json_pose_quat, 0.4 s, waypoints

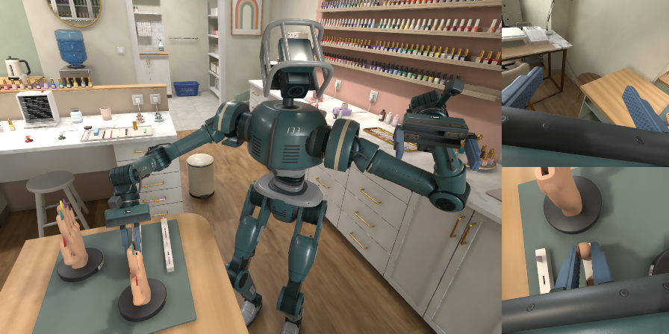R 586 -207 85, 40 45 -80, 74 -67 0, 16. L 378 423 444, 97 11 -23, 10 -99 -2, 110. Base. Camera 957 333 652, -79 -40 -46, -47 88 3
{"right": {"position": [0.586, -0.207, 0.085], "rotation": [0.129, -0.867, -0.384, -0.289], "gripper": 0.016}, "left": {"position": [0.378, 0.423, 0.444], "rotation": [0.041, -0.783, -0.034, -0.620], "gripper": 0.110}, "base": [0.000, 0.000, 0.000]}

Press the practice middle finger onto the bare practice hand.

{"right": {"position": [0.603, -0.179, 0.209], "rotation": [0.127, -0.869, -0.380, -0.290], "gripper": 0.000}}
